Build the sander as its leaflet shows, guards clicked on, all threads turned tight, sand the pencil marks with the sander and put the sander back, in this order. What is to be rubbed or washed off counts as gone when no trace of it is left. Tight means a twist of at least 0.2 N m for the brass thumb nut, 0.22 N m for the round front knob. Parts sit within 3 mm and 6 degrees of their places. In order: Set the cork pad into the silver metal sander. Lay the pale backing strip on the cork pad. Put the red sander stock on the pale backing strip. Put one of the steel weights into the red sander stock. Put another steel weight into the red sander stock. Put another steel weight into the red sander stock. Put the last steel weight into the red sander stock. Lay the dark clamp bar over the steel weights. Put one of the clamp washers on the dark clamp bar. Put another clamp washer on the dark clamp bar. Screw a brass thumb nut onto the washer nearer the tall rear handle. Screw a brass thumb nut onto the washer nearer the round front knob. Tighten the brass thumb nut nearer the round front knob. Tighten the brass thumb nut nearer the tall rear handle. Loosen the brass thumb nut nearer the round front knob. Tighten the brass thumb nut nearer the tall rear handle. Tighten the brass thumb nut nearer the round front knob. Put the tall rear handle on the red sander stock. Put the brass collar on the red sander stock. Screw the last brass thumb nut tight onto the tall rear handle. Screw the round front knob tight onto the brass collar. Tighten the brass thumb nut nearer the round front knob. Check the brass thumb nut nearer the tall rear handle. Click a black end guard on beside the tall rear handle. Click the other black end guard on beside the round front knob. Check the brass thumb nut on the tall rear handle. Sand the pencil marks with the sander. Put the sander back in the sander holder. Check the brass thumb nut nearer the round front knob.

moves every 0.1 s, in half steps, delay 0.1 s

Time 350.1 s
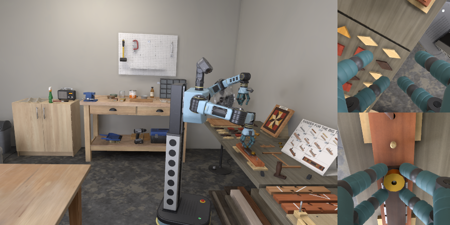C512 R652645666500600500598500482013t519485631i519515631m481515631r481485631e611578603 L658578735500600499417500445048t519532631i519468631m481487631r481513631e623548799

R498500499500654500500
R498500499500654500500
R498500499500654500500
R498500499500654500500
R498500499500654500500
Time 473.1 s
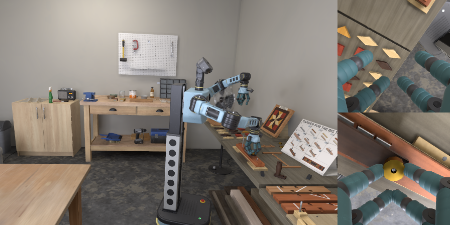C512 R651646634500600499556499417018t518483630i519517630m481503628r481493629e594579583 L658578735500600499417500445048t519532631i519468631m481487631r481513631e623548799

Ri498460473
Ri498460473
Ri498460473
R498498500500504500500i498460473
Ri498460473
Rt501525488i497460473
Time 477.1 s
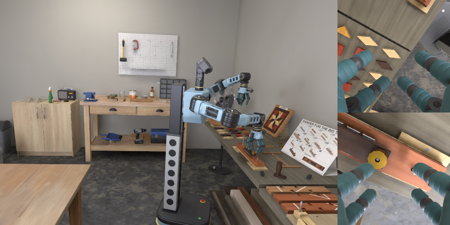C512 R655638624500600499554500416046t519469631i519531631m481531631r481469631e592575581 L658578735500600499417500445048t519532631i519468631m481487631r481513631e623548799

R576464339500470500500
R576464339500470498500
R572466348500472498500
R558470375500478498500
R542478405498484499500
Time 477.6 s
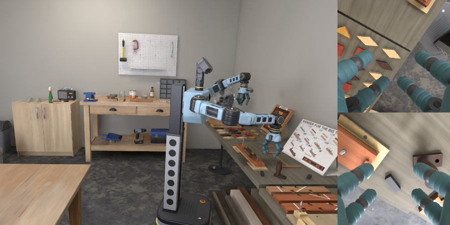C512 R670631593499600501569501428046t519469631i519531631m481531631r481469631e595572583 L658578735500600499417500445048t519532631i519468631m481487631r481513631e623548799

R523486443498490499500
R512492472
hold
hold
hold
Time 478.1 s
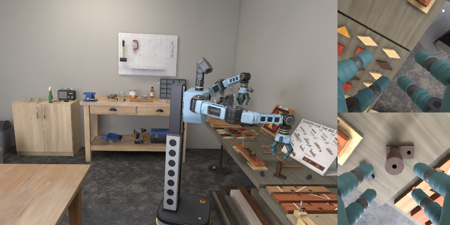C512 R675629583500600500573501432046t519469631i519531631m481531631r481469631e598571586 L658578735500600499417500445048t519532631i519468631m481487631r481512631e623548799

hold
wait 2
R497500503
hold
hold
R498500500
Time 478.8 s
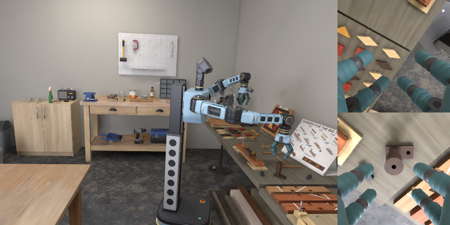C512 R675629584500600500573500432046t519469631i519531631m481531631r481469631e598571585 L658578735500600499417500445048t519532631i519468631m481487631r481512631e623548799

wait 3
R499518502500498498500
R499538502500496498500
R499552502
R499556502
R499554502
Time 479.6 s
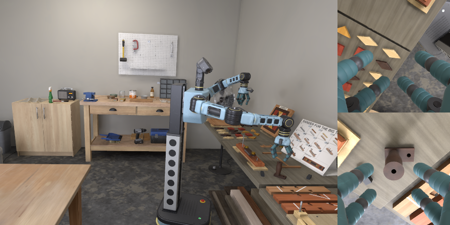C512 R675635584500600500574500433046t519469631i519531631m481531631r481469631e598574586 L658578735500600499417500445048t519532631i519468631m481487631r481512631e623548799

R496554501
R496550501
R496546501
R498530500
R498516500
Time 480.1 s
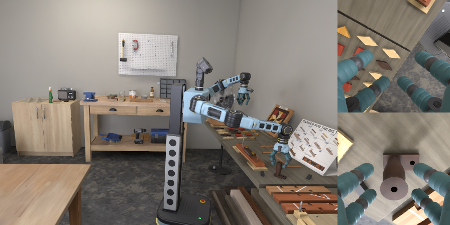C512 R675645584500600500574500433046t519469631i519531631m481531631r481469631e599578588 L658578735500600499417500445048t519532631i519468631m481487631r481512631e623548799

hold
hold
hold
Rt500505500i500495500m500495500r500505500
hold
Rt500505500i500495500m500495500r500505500
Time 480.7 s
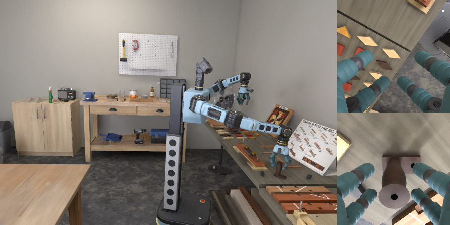C512 R675646584500600500574500433040t519472631i519528631m481529631r481472631e599579588 L658578735500600499417500445048t519532631i519468631m481487631r481513631e623548799

Rt500506500i500495500m500495500r500505500
Rt500506500i500495500m500495500r500505500
Rt500506500i500495500m500495500r500505500
Rt500506500i500495500m500495500r500505500
Rt500506500i500495500m500495500r500505500
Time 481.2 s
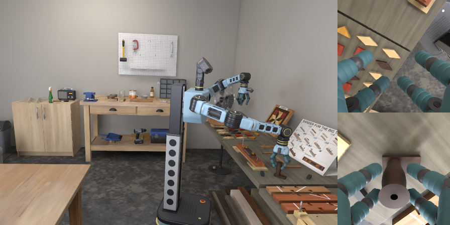C512 R675646584500600500574500433025t519480631i519522631m481522631r481478631e599579588 L658578735500600499417500445048t519532631i519468631m481487631r481512631e623548799

Rt500506500i500495500m500495500r500505500
Rt500506500i500495500m500495500r500505500
Rt500506500i500495500m500495500r500505500
Rt500506500i500495500m500495500r500505500
Rt500506500i500495500m500495500r500505500
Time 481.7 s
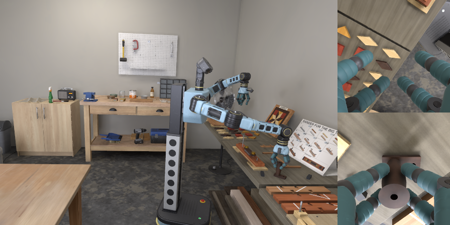C512 R675646584500600500574500433009t519489631i519515631m481515631r481485631e599579588 L658578735500600499417500445048t519532631i519468631m481487631r481512631e623548799

Rt500506500i500495500m500495500r500505500
Ri500495500m500495500r500505500
Ri500495500m500495500r500505500
Ri500495500m500495500r500505500
Ri500494500m500494500r500505500
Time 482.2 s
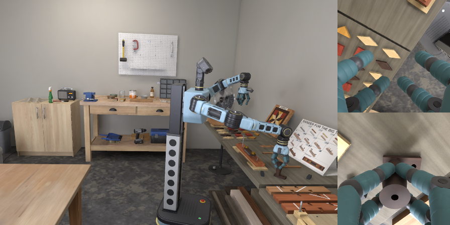C512 R675646584500600500574500433000t519494632i519509632m481509632r481492632e599579588 L658578735500600499417500445048t519532631i519468631m481487631r481513631e623548799

Rt500504498i500496498m500496498r500504498
Rt500510496i500487494m500487494r500513494
Rt500514493i500480489m500480489r500519489
Rt500515492i500477487m500478487r500522487
Rt499511493i500481489m500481489r500519489
Rt498511493i500480488
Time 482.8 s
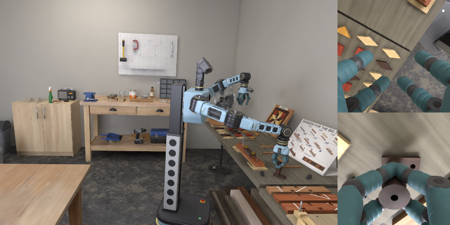C512 R675647584500600500574500433000t520499630i519505630m481502629r481497629e599579588 L658578735500600499417500445048t519532631i519468631m481487631r481513631e623548799

hold
hold
R498492500r500519489
R498482500
R498470500t498512494
